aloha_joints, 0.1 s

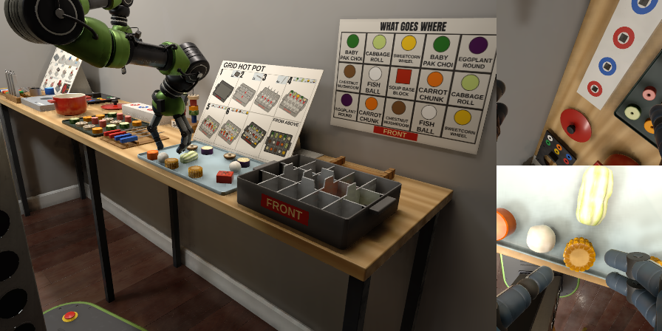R joints 12 -18 97 37 -96 66, 317 -205 67, 0 0 -100, 17 -99 0, 47, tips 0 -33 146, 12 31 147, -12 32 146. L joints 5 30 70 -4 -108 -1, 705 294 252, 53 10 -84, -84 -5 -54, 126, tips 0 75 145, 12 -74 147, -12 -74 147. Torso joints 816. Base. Camera -439 -850 369, 83 44 -35, 48 -88 1
[0.096, 0.531, 1.222, -0.062, -1.879, -0.015, 1.00, 0.000, 0.075, 0.145, 0.012, -0.074, 0.147, -0.012, -0.074, 0.147, 0.216, -0.306, 1.696, 0.644, -1.669, 1.159, 0.37, 0.000, -0.033, 0.146, 0.012, 0.031, 0.147, -0.012, 0.032, 0.146, 0.816, 0.000, 0.000, 0.000]

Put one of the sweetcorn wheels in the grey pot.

[0.096, 0.531, 1.222, -0.062, -1.879, -0.015, 1.00, 0.000, 0.075, 0.145, 0.012, -0.074, 0.147, -0.012, -0.074, 0.147, 0.215, -0.304, 1.679, 0.643, -1.657, 1.151, 0.37, 0.000, -0.033, 0.146, 0.012, 0.031, 0.147, -0.012, 0.032, 0.146, 0.816, 0.000, 0.000, 0.000]
